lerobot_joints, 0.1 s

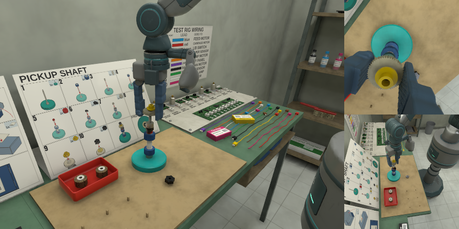R joints -13 39 92 0 52 -91, 603 128 976, -4 -1 -100, -97 -23 4, 38. Torso joints 221. Base. Camera 283 630 1248, 43 -80 -41, -87 -50 6
{"j1.pos": -12.6, "j2.pos": 38.6, "j3.pos": 92.1, "j4.pos": 0.0, "j5.pos": 51.6, "j6.pos": -90.5, "grip.pos": 42, "t1.pos": 221.3, "forward.pos": 0.0, "left.pos": 0.0, "turn_left.pos": 0.0}

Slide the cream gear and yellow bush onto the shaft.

{"j1.pos": -12.6, "j2.pos": 38.5, "j3.pos": 92.6, "j4.pos": 0.1, "j5.pos": 51.1, "j6.pos": -90.5, "grip.pos": 38, "t1.pos": 221.3, "forward.pos": 0.1, "left.pos": 0.1, "turn_left.pos": 0.0}
